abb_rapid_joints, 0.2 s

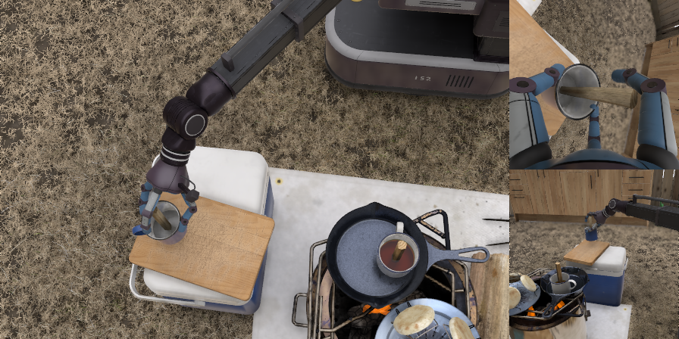R joints -53 168 168 23 -41 31, 572 808 505, 24 75 -61, 92 2 40, 79, tips 0 -55 146, 33 19 146, -44 25 147. Torso joints 175. Camera 181 1115 1896, 13 -30 -94, -99 -14 -9
MoveAbsJ [-53.4,167.7,167.6,22.6,-41.3,31.1], vmax, fine, tool0;
g_MoveTo 79.4;
Set_thumb [0.0,-55.1,146.4];
Set_index [32.7,18.8,145.8];
Set_middle [-43.6,25.1,147.0];
Set_torso [174.8];

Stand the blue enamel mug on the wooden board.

MoveAbsJ [-53.4,167.7,167.7,22.6,-41.2,31.1], vmax, fine, tool0;
g_MoveTo 64.5;
Set_thumb [0.0,-47.2,146.2];
Set_index [32.4,18.6,145.6];
Set_middle [-34.9,15.5,145.8];
Set_torso [147.0];
